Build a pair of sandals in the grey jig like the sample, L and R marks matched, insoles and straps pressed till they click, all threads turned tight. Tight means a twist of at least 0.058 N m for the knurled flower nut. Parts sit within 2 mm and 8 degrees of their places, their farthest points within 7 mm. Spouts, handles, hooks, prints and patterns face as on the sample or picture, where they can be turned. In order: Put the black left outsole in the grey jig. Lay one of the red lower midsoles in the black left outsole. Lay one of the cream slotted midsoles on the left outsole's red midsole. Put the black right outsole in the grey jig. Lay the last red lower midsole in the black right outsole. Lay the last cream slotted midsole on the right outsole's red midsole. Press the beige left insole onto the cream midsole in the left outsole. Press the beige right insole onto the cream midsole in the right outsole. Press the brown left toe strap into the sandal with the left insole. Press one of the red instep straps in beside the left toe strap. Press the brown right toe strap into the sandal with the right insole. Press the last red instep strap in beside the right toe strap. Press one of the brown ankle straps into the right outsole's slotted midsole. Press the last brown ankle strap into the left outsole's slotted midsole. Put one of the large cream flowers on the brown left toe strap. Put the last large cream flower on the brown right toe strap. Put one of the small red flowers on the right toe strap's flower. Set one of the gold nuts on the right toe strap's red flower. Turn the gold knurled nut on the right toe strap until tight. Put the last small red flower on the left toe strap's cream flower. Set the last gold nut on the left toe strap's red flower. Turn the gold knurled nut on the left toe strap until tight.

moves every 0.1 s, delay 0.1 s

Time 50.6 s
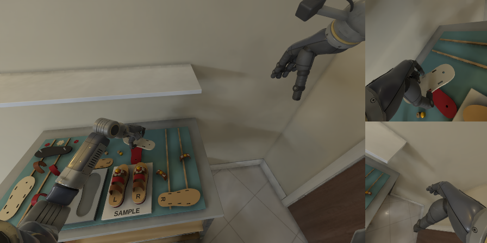C543 R568545339500600500506500600096t515488623i521606624m504606625r487607622l472604602e609552285 L440641367500600500464500407034t515486611i515421610m506455564r490457558l478459552e402614274

L462487466500518500500e483495475
L461488466499517500500
L461490467499517500500
L461495466499518500500
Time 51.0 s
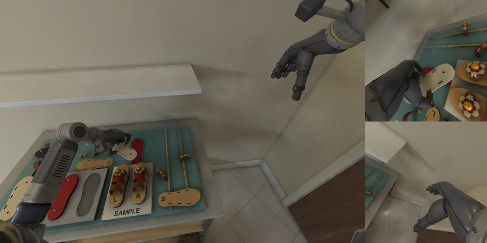C543 R568545339500600500506500600096t515488623i521606624m504606625r487607622l472604602e610552285 L424636353499600501441500419033t515486611i515421610m506455563r490458556l478459551e395613262

L461499466499518500500
L461502466500518500500
L461506466500518500500
L461509465499518500500
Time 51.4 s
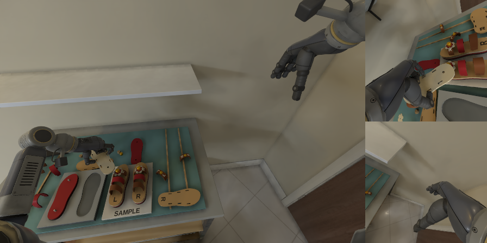C543 R568545339500600500506500600096t515488623i521606624m504606625r487607622l472604602e610552285 L407635338500600501421500438033t515486611i515421610m506455563r490458556l478459551e391611253

L462510466499517500500e490489487
L462511467500517500500
L463512466500517500500
L465512468499517500500
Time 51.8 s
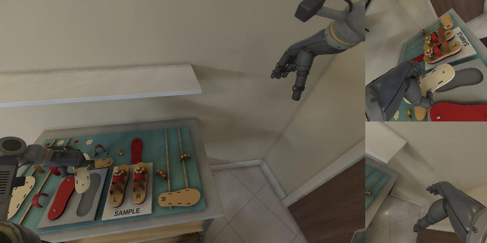C543 R568545340500600500506500600096t515488623i521606624m504606625r487607622l472604602e610552285 L390640324500600501408501460033t515486611i515421610m506455563r490458556l478459551e388608247

L467513471499516501500
L474513476500513501500
L482512482500509500500
L490509489500505500500
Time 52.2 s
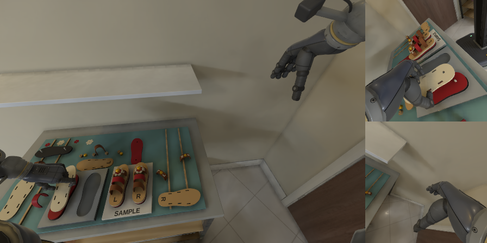C543 R568545340500600500506500600096t515488623i521606624m504606625r487607622l472604602e610552285 L376646312500600501402500482033t515486611i515421610m506455563r490458556l478459551e385604245

L496506495500502501500
L499503499
hold
hold
